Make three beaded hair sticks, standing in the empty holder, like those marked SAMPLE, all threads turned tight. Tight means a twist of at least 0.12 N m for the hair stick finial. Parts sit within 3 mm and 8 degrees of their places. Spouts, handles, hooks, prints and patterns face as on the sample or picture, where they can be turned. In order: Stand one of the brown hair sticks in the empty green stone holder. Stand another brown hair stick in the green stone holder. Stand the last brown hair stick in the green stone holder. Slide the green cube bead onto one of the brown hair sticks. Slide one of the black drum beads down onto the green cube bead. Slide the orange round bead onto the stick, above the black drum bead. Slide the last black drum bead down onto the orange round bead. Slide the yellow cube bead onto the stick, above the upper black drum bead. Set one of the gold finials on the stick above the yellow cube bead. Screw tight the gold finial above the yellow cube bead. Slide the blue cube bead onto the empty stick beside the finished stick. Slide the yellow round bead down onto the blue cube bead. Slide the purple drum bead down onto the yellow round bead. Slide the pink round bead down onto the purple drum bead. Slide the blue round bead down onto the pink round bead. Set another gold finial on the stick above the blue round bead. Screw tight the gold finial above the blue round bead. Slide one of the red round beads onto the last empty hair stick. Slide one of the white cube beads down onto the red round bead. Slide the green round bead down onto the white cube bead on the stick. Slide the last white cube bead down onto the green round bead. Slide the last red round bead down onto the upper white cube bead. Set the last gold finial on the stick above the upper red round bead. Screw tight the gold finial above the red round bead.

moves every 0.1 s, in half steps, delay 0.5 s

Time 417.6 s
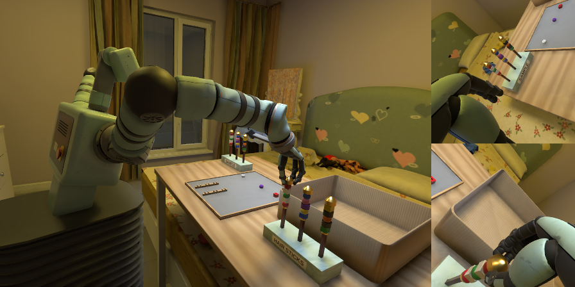C514 R554562398499600499592501539018t511524604i518554605m503554605e473506347 L440536564500600500400500496080t513510603i518411604m503410605e346496546

R496496498500558500500t505516495
R496496498501558498500e538512518
R497494496501558498500t506517495i499487496m501494498
R499496497500558500500t507519494i499486495
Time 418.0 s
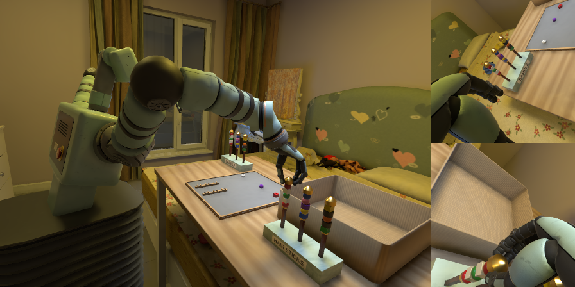C514 R554562398499600499600501498018t511524604i518554605m503554605e474501351 L440535564500600500400500496080t513510603i518411604m503410605e346496546

R498496499500556500500
R496496498498556499500t507521493i499486495m500493498
R497496496498554499500t507524491i499484494m500492497e544538519
R495496496500534500500t508524491
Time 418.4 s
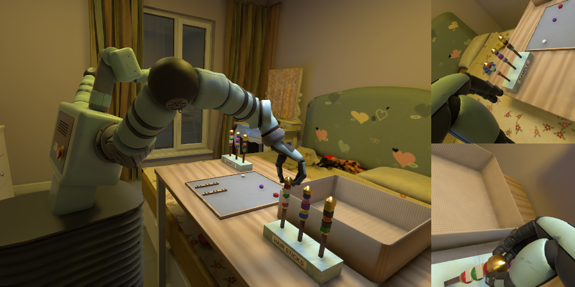C514 R554562398500600500589500455018t510524604i518554605m503554605e480501356 L440535564500600500400500496080t513510603i518411604m503410605e346496546

R495496496
hold
hold
hold
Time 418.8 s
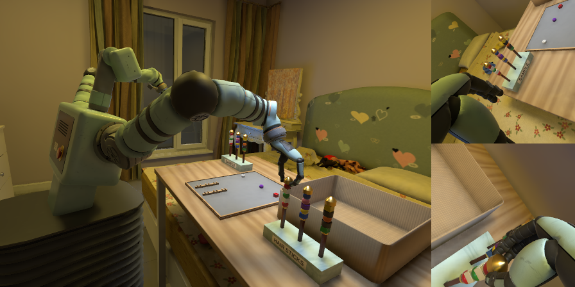C514 R554562398499600500563500422017t510524604i518553605m503554605e489506360 L440536564500600500400500496080t513510603i518411604m503410605e346496546

Rt510524491
R495494496
hold
hold
